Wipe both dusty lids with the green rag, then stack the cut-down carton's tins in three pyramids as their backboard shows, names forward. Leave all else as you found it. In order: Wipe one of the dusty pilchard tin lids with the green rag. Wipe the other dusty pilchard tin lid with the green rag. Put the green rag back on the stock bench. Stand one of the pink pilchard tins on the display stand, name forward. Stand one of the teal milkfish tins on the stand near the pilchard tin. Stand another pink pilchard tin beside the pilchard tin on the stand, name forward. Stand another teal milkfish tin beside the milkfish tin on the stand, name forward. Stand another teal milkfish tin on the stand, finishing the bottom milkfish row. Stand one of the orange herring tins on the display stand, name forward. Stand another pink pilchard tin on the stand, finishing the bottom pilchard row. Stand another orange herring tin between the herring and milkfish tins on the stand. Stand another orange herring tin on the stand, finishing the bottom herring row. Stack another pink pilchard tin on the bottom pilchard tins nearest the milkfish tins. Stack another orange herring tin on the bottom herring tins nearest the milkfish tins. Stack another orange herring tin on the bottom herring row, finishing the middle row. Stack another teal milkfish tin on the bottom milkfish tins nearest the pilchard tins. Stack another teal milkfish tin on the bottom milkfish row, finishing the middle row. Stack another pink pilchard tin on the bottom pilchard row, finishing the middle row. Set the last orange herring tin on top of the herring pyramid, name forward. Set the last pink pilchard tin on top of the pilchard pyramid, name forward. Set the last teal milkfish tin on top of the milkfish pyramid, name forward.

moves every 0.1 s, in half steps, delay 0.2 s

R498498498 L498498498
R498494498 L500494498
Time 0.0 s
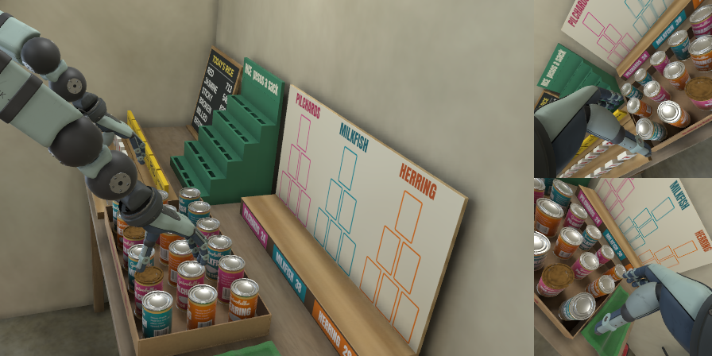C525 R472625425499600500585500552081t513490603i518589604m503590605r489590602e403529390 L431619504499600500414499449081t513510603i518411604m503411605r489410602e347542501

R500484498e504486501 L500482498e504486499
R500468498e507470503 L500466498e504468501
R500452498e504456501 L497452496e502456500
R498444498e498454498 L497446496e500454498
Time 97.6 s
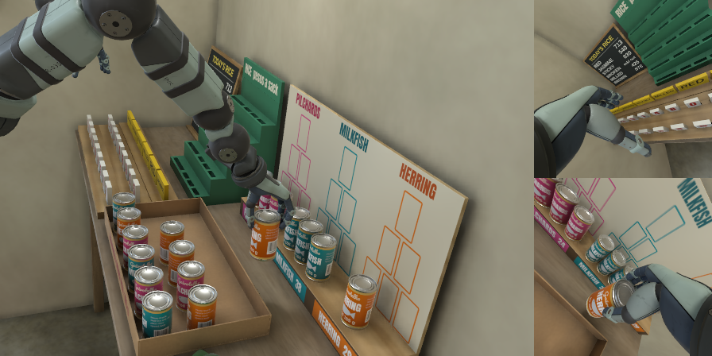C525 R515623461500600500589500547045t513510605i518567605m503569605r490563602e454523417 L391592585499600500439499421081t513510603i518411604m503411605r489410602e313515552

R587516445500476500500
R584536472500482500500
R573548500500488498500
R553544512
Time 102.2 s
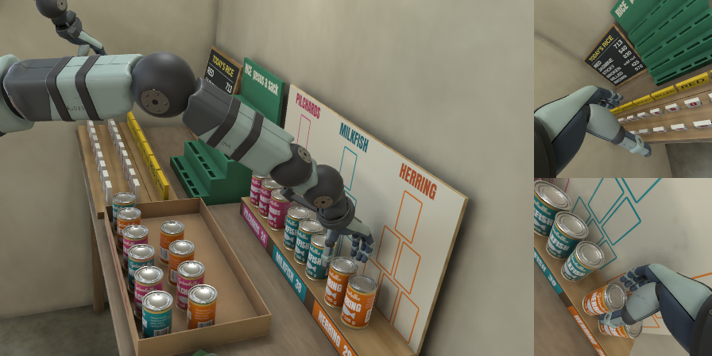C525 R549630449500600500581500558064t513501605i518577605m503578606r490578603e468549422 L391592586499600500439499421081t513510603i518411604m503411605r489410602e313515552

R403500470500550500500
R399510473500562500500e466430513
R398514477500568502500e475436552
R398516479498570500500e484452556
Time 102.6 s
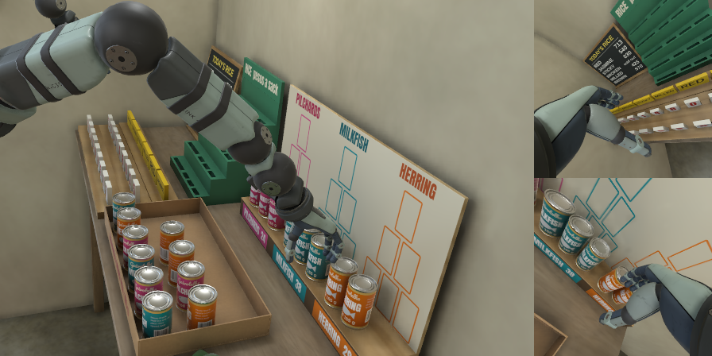C525 R531627443500600501595500532064t513501605i518577605m503578606r490578603e459533413 L391592585499600500439499421081t513510603i518411604m503411605r489410602e313515552

R402518480498566500500e492474542
R408518479500562500500e498488541
R413518480502560502500e502496544
R417516481500556500500e507500548
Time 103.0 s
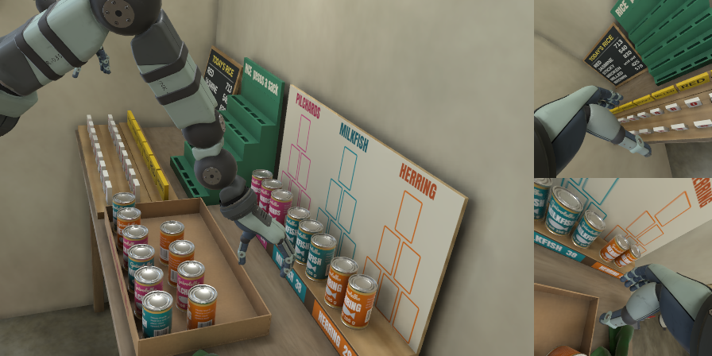C525 R510631438500600500599500484064t513501605i518577605m503578606r490578603e455522422 L391593586499600500439499421081t513510603i518411604m503411605r489410602e313515553

R419514483500548500500e509504545
R426516484500538500500
R447520488500524500500
R468522492
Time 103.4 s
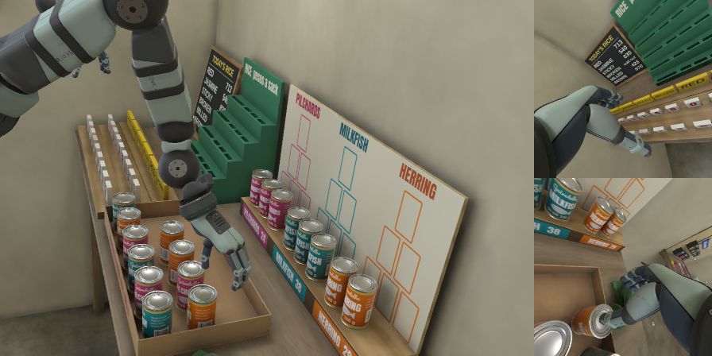C525 R493635434500600500586500449064t513501605i518577605m503578606r490578603e456522431 L391592585499600500439499421081t513510603i518411604m503411605r489410602e313515552

R485516495
R493508497
hold
hold
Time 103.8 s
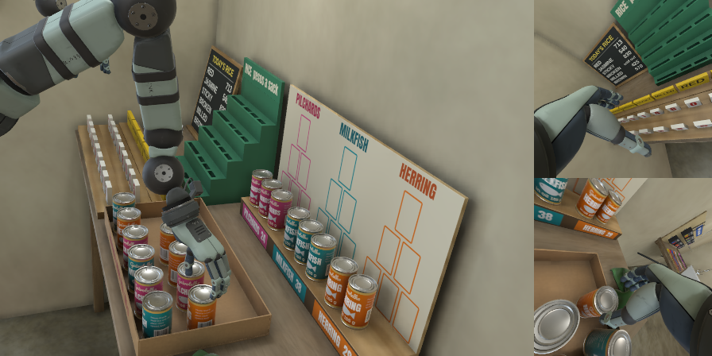C525 R487639433500600500582500443064t513501605i518577605m503578606r490578603e458525435 L391592585499600500439499421081t513510603i518411604m503411605r489410602e313515553

R498498500500502500500
hold
R498500500t500502500i500497500m500498500r500499500
R498512502t500505500i500495500m500496500r500496500
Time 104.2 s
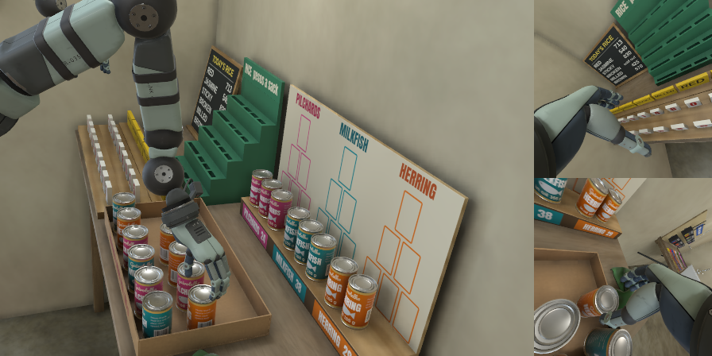C525 R487639433500600500582500443064t513501605i518577605m503578606r490578603e458525435 L391592585499600500439499421081t513510603i518411604m503411605r489410602e313515553

R499524504i500495500m500496500
R499534504t500505500i500495500m500495500r500496500
R498536502t500505500i500495500m500495500r500496500
R498534500500500498500i500495500m500495500r500496500
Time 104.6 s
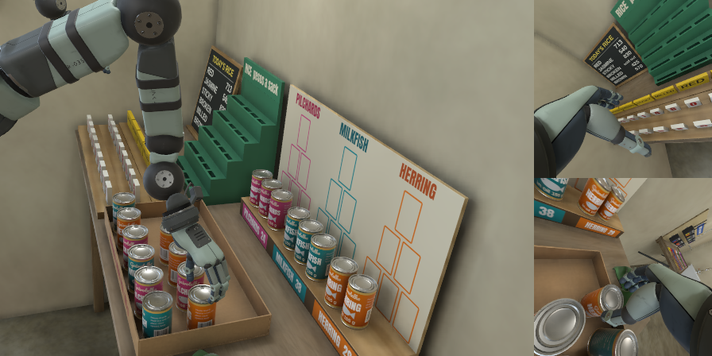C525 R487642433500600500582500443056t513505605i518573605m503574606r490575602e460528437 L391592585499600500439499421081t513510603i518411604m503411605r489410602e313515553

R498528498t500504500i500495500m500495500r500496500
R496516499t500501500i500499500m500499499r500495500
Rt500510499i500495500m500498499r500494500
Rt501519497i499491499m500495499
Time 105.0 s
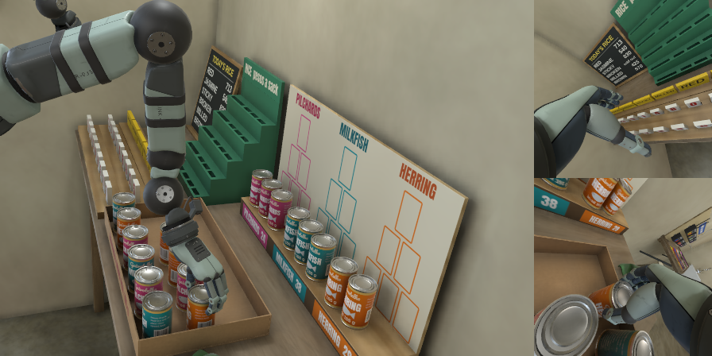C525 R487649434500600500582500442048t513508605i518568605m503570606r490569603e463535440 L391592586499600500439499421081t513510603i518411604m503411605r489410602e313515553

Rt501523496i499487498m501493499
Rr500496499
Rt501523496i500485498m501491499
R498492498
R498470498
R504444497t500524495
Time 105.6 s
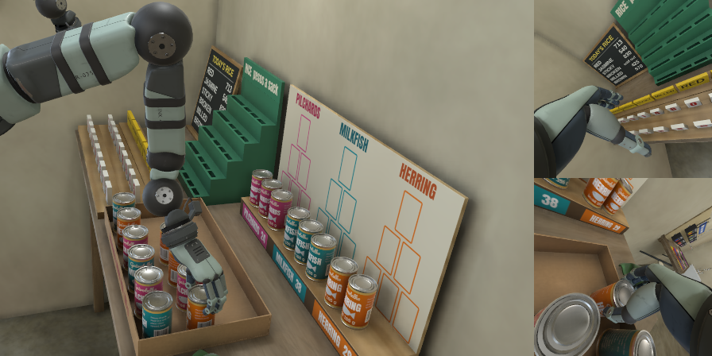C525 R487650434500600500582500442045t513511604i518568605m503570605r490565602e464535441 L391592586499600500439499421081t513510603i518411604m503411605r489410602e313515553

R519420492500494500500
R540414486500486500500
R575442475500474500500e471464424
R603478466500466500500e493500432
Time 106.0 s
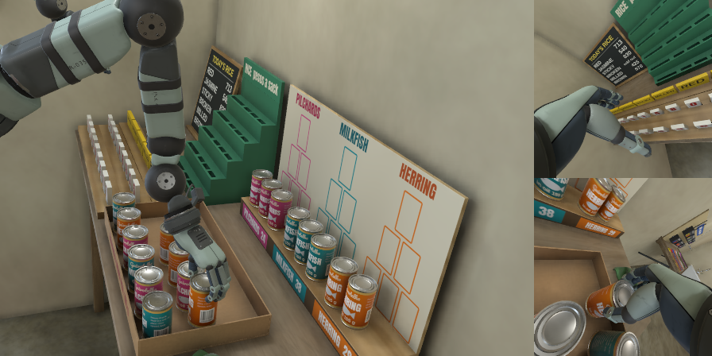C525 R489640433500600500583500444045t513510604i518567605m504569605r490564602e459526436 L391592586499600500439499421081t513510603i518411604m503411605r489410602e313515552

R616498459500464500500e507518464
R621500460500462500500e514526479
R617498463500460500500
R613496464500460500500
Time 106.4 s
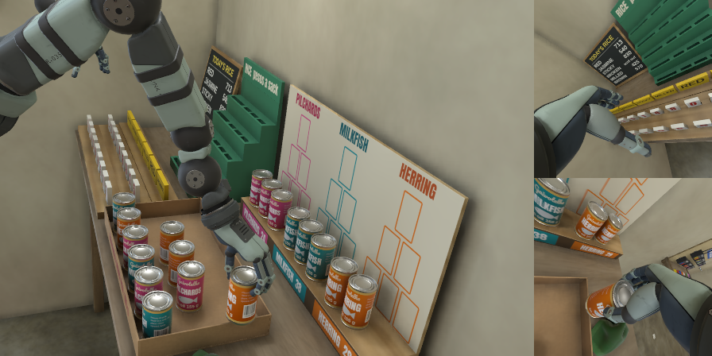C525 R509633427500600500593500462045t513510604i518567605m504569605r490564602e456523423 L391592585499600500439499421081t513510603i518411604m503411605r489410602e313515553

R614496466500462498500
R615500472500464498500
R610502489500470498500
R599504505500478498500
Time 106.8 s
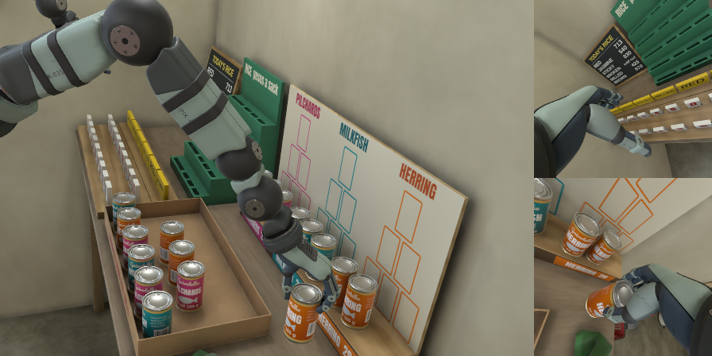C525 R531633420499600500599501486045t513510604i518567605m504569605r490564602e461533418 L391592586499600500439499421081t513510603i518411604m503411605r489410602e313515552

R574504516
R548502517
R525498514
R507496505
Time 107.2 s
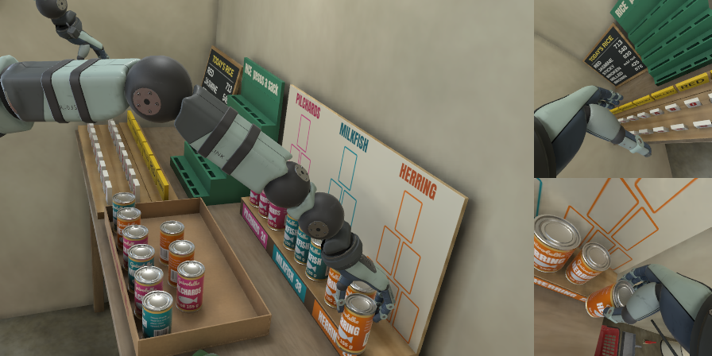C525 R555635419499600500600501506045t513510604i518567605m504569605r490564602e467552419 L391592585499600500439499421081t513510603i518411604m503411605r489410602e313515553

R498496500
hold
hold
hold
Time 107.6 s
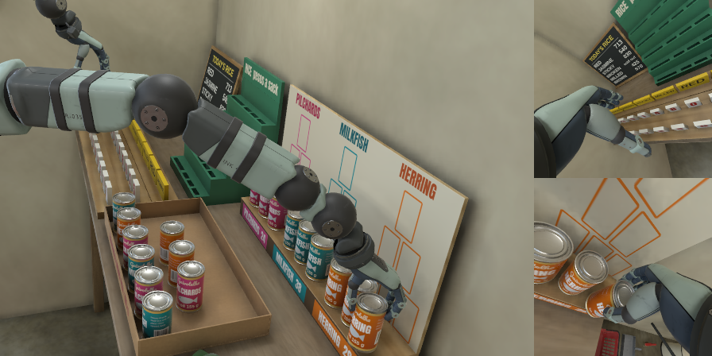C525 R559635420500600500600500505045t513510604i518567605m504569605r490564602e469557421 L391592585499600500439499421081t513510603i518411604m503411605r489410602e313515552

R510498508
R521500512
R521504514500498500500
R514508511
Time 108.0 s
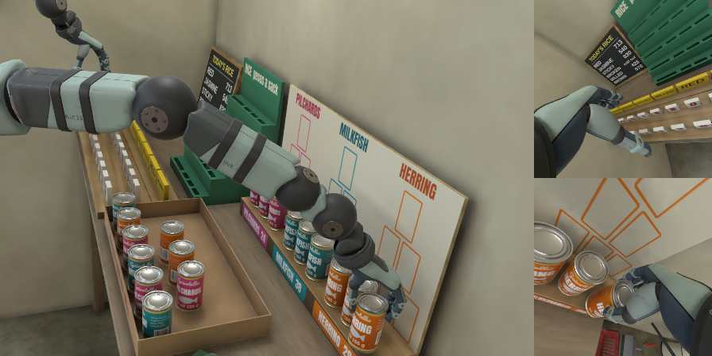C525 R560636421500600500600500505045t513510604i518567605m504569605r490564602e469559422 L391592585499600500439499421081t513510603i518411604m503411605r489410602e313515553

R505510505
R498510502
hold
R494504499t502524495i499487498m500492499
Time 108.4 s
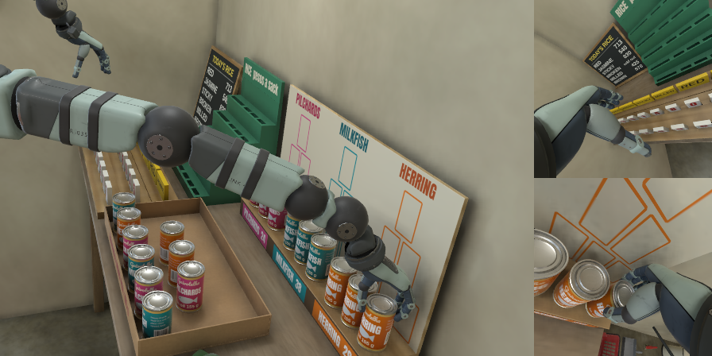C525 R564638423500600500600500506045t513510604i518567605m504569605r490564602e470570424 L391593585499600500439499421081t513510603i518411604m503411605r489410602e313515552

hold
hold
Rt501519497i499490499m500494499r501498500
R494500499t500506500i500497500m500498500r500499500
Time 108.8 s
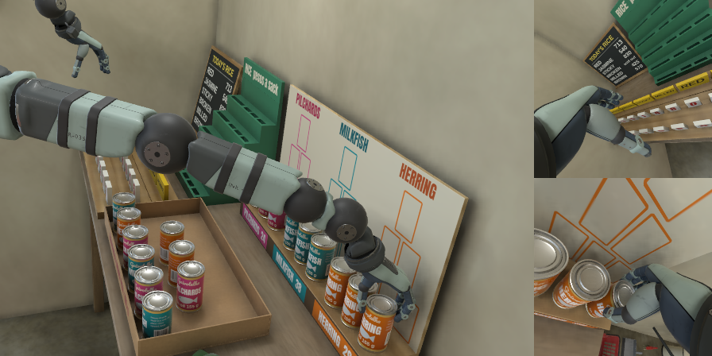C525 R564638423500600501600500506045t513510604i518567605m503569605r490564602e470572425 L391592585499600500439499421081t513510603i518411604m503411605r489410602e313515552

Rt500499500i500501500m500501500r500501500
hold
Ri500501500m500501500r500501500
Rt500499500i500501500m500501500r500502500
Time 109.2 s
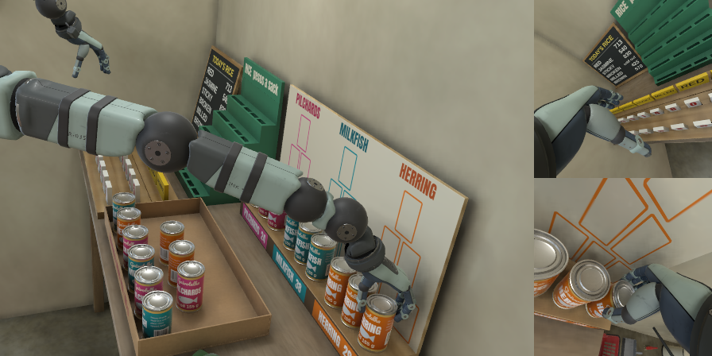C525 R564638423500600501600500506047t513509605i518568605m503569605r490564602e470572425 L391592585499600500439499421081t513510603i518411604m503411605r489410602e313515552

Rt500497500i500503500m500503500r500503500
Rt500493500i500507500m500506500r500509500
Rt499493500i500508500m500508500r500511500
Rm500505500
Rt500499500m500501500
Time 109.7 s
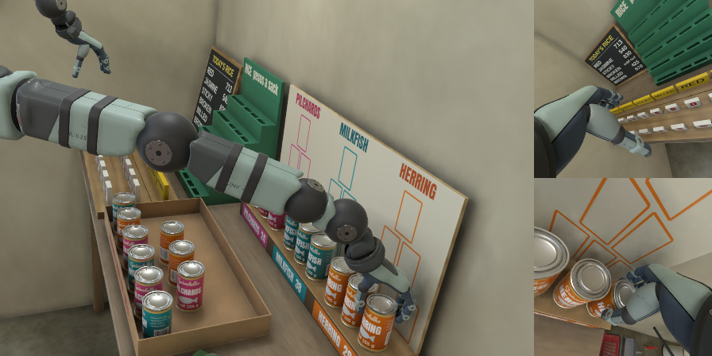C525 R564639423500600500600500506052t513506604i518571605m503572605r490567602e470572425 L391592585499600500439499421081t513510603i518411604m503411605r489410602e313515552

R496484499i499500500
R496462499
R485452497
R472454491
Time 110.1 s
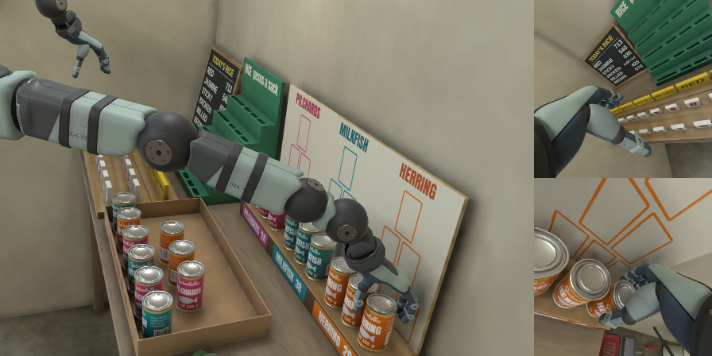C525 R564638423500600500600500506064t513501604i518577605m503577605r490577602e470571424 L391592585499600500439499421081t513510603i518411604m503411605r489410602e313515552

R459460488
R440468487498492500500e481408485
R423476490498484500500
R407490502500474500500
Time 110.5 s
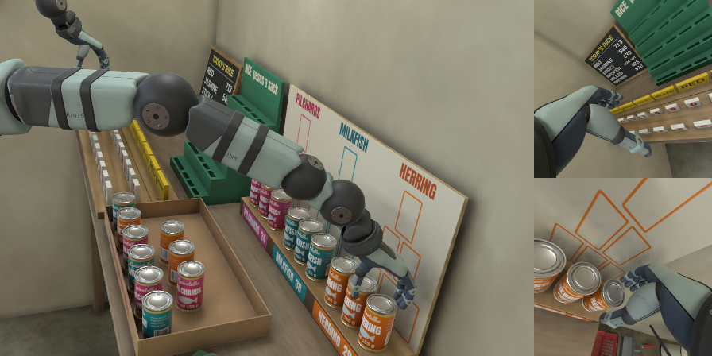C525 R560629422500600500600500506063t513501604i517577605m503577606r490577602e468554422 L391592586499600500439499421081t513510603i518411604m503411605r489410602e313515552

R397502516502466500500e469432488
R395510528500456502500
R397512536500450502500
R398514542500448502500
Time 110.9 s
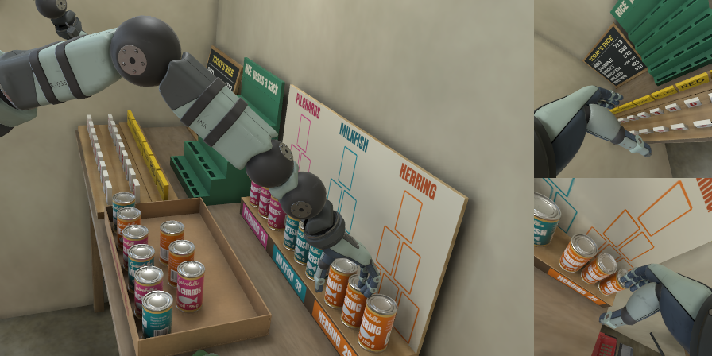C525 R545627422500600500598500521063t513501604i517577605m503577606r490577602e462536418 L391592585499600500439499421081t513510603i518411604m503411605r489410602e313515553

R400512544500448502500
R400512544500448502500
R400512544500448500500
R400514544500448500500
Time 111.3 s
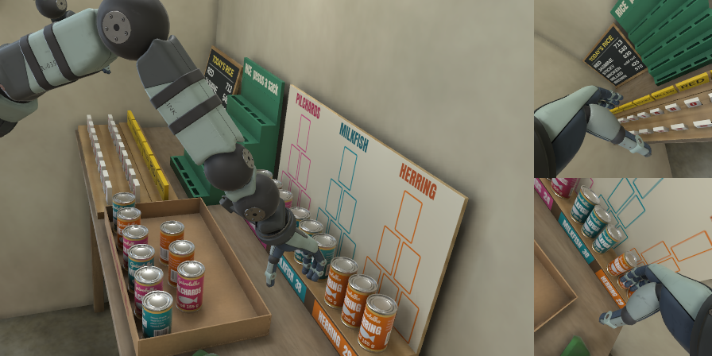C525 R522630431500600500582500558063t513501604i517577605m503577606r490577602e458529418 L391592585499600500439499421081t513510603i518411604m503411605r489410602e313515552

R400514544500448502500e498492509
R402514543500450502500e498494511
R404512543500454500500e499494516
R410512538500464500500
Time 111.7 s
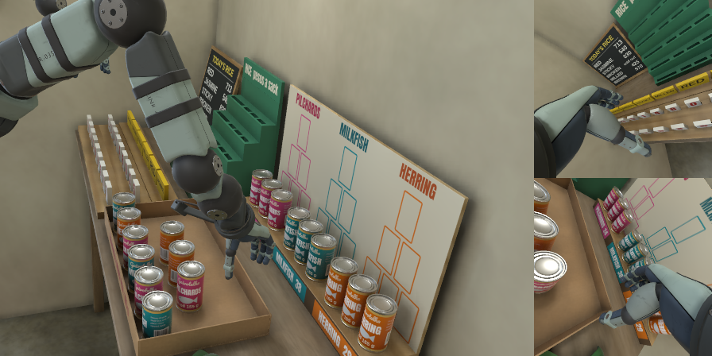C525 R501633440500600499555500584063t513501604i517577605m503577606r490577602e457526421 L391592585499600500439499421081t513510603i518411604m503411605r489410602e313515552

R421512536500474500500
R444518525500486502500
R466520513500494502500
R483516505
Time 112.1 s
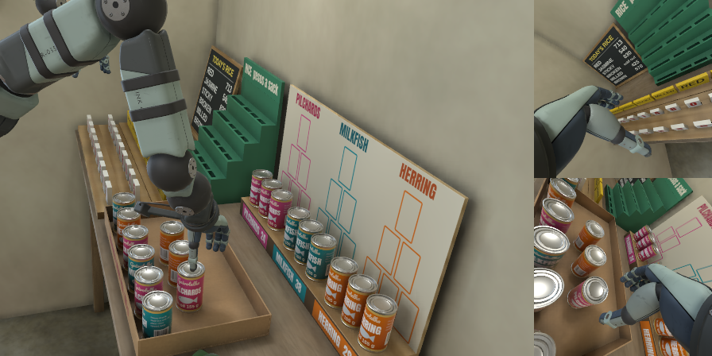C525 R483636449501600500530500595063t513501604i517577605m503577606r490577602e457524424 L391592585499600500439499421081t513510603i518411604m503411605r489410602e313515552

hold
hold
R498498498
hold
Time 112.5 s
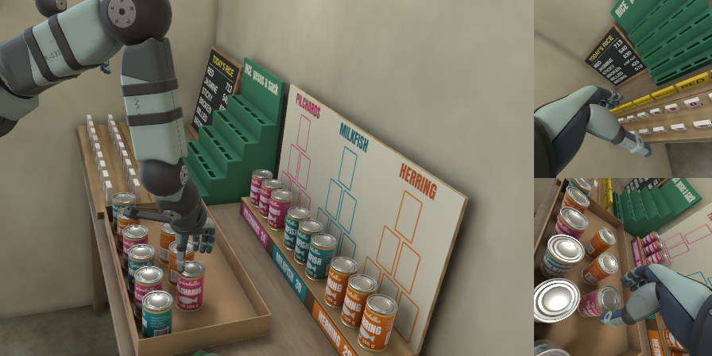C525 R478639451500600500528500596063t513501604i517577605m503577606r490577602e458527425 L391592585499600500439499421081t513510603i518411604m503411605r489410602e313515552

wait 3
R498500500
R500500500
hold
hold
